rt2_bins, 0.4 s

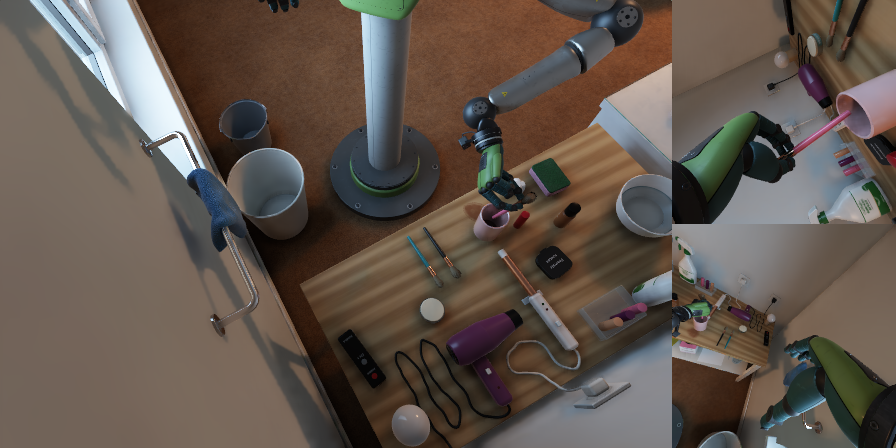R 462 0 641, 0 0 -100, 78 62 0, 96, tips 15 -12 123, 21 106 124, 4 106 125, -13 107 122, -28 104 102. L 477 509 212, 24 92 -30, -97 25 0, 7, tips 15 -34 124, 24 -57 125, 7 -56 125, -10 -42 56, -22 -42 51. Camera 988 387 1112, -31 -24 -92, -41 90 -10

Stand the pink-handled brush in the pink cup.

0 128 128 128 128 128 128 0 128 128 128 128 128 128 128 128 128 128 128 128 128 128 128 126 121 89 128 128 128 255 128 128 128 128 128 128 128 128 128 128 128 128 128 128 128
